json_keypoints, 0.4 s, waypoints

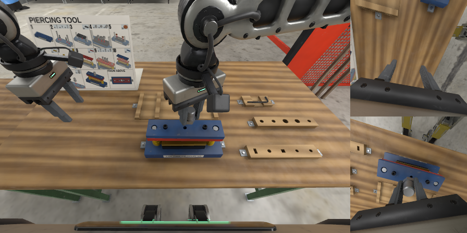R 317 -36 1025, 0 -1 -100, -48 88 0, 27. L 358 290 1013, 0 0 -100, -100 0 0, 62. Base. Head 0 52. Camera 115 0 1285, 62 0 -79, 0 -100 0
{"right": {"points": [317.2, -35.7, 1145.0, 328.0, -57.1, 1025.1, 305.6, -15.6, 1024.9]}, "left": {"points": [358.4, 290.4, 1132.7, 317.5, 290.4, 1012.6, 399.5, 290.5, 1012.7]}, "base": [0.0, 0.0, 0.000], "head": [0.001, 0.908]}

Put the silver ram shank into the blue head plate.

{"right": {"points": [315.3, -26.1, 1137.7, 320.1, -35.1, 1017.7, 309.8, -17.5, 1017.7]}, "left": {"points": [358.6, 289.9, 1132.9, 317.8, 289.6, 1012.8, 399.7, 289.9, 1012.9]}}
